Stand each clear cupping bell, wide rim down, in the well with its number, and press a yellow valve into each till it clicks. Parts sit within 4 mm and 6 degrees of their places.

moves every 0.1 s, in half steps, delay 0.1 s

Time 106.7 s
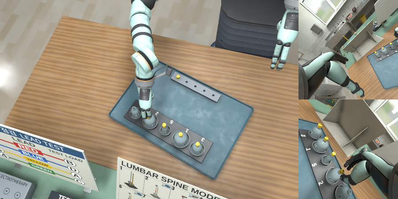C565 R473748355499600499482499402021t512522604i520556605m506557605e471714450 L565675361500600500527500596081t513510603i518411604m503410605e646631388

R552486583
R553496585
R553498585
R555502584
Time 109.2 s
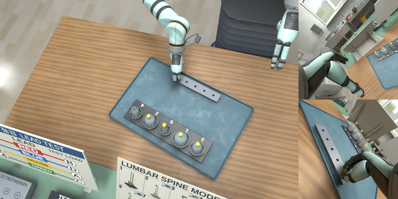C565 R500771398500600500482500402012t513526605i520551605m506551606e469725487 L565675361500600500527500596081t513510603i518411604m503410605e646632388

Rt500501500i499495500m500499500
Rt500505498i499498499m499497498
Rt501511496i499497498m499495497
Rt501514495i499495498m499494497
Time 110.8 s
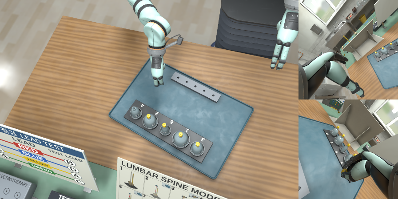C565 R481750382501600500482500402006t513530605i521549605m505548606e462712475 L565675361500600500527500596081t513510603i518411604m503410605e646632388

R431498439t501514495i498493498
R436500441m499493497
R443502447
R454502460
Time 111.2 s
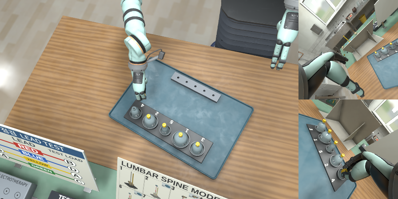C565 R466749368501600500482500402006t513530604i520549606m506548606e464711464 L565675361500600500527500596081t513510603i518411604m503410605e646632388

R470502473
R483502485
R493500494
R500498500
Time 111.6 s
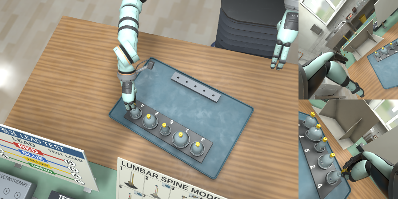C565 R457750361501600500482500402006t513530604i520549606m505548606e466710457 L565675361500600500527500596081t513510603i518411604m503410605e646631388

R503498501
hold
hold
R503498501
R501502502
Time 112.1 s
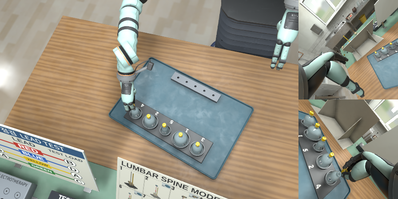C565 R457751360500600500482500402006t513530604i520549606m505548606e466711457 L565675361500600500527500596081t513510603i518411604m503410605e646631388

R501504502
R503506501
R503506501501500502500
R503506501
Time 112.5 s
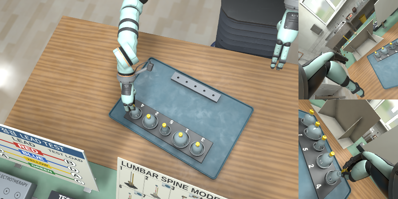C565 R457752360501600500482500402006t513530604i520549606m505548606e467711457 L565675361500600500527500596081t513510603i518411604m503410605e646631388

R503506501
R501504502t500513495
R501504502
R501506504
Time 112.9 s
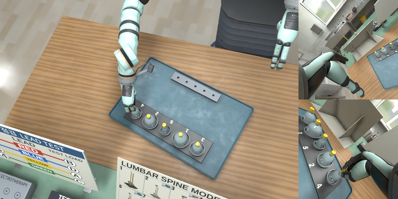C565 R457754360500600500482500402006t513530604i520549606m505548606e467712456 L565675361500600500527500596081t513510603i518411604m503410605e646631388

R501508504
R503510501
R503514501
R501514502
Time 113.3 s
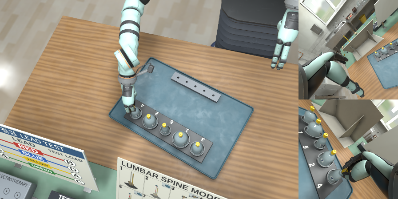C565 R457755360500600500482500402005t512530604i520549605m505548606e468713456 L565675361500600500527500596081t513510603i518411604m503410605e646631388

R501514502
R501514504
hold
hold
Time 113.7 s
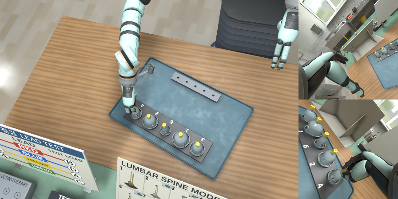C565 R457757360500600500482500402005t512530604i520548605m505548605e468713456 L565675361500600500527500596081t513510603i518411604m503410605e646632388

R501502502t501510497i499495498m500495498
R501498502t500503499i500498499m500498499
R501498502t500499500i500501500m500501500
Rt500499500i500501500
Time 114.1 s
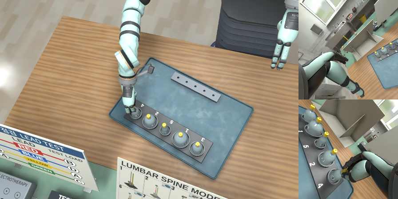C565 R457756360500600500482500402006t512529604i520548605m505548605e468713456 L565675361500600500527500596081t513510603i518411604m503410605e646632388

Rt500499500i500502500m500502500
R503496503t500498500i500503500m500503500
Rt500495500i500507500m500508500
R503492501t501489500i500512500m500512500
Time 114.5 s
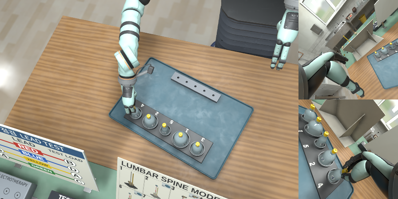C565 R457757360500600500482500402011t512527604i520551605m505550605e468713456 L565675361500600500527500596081t513510603i518411604m503410605e646631388

R503476501t501487500i500513500m500514500
R501456504m500509500
R496436517
R490424530
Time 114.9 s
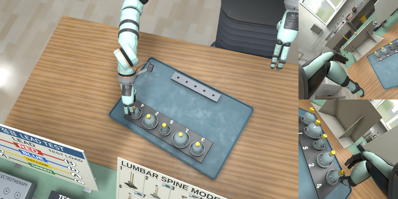C565 R457752360500600500482500402037t512515604i520564605m505564605e467711457 L565675361500600500527500596081t513510603i518411604m503410605e646631388

R477438552
R468462571e477480561
R467482573
R470494566
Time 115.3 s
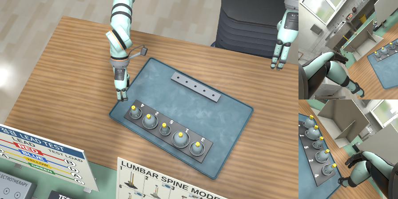C565 R452740371499600500482500402040t513513604i520566605m505565605e461705467 L565675361500600500527500596081t513510603i518411604m503410605e646631388

R479500549
R487502533
R494502517
R498502507
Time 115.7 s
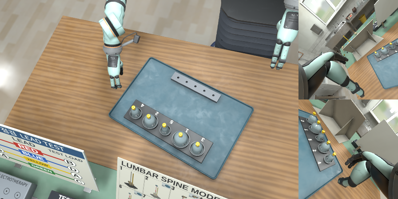C565 R446740382500600500482500402040t512513604i520566605m505565605e458702478 L565675361500600500527500596081t513510603i518411604m503410605e646631388

hold
hold
R503496503
hold
hold
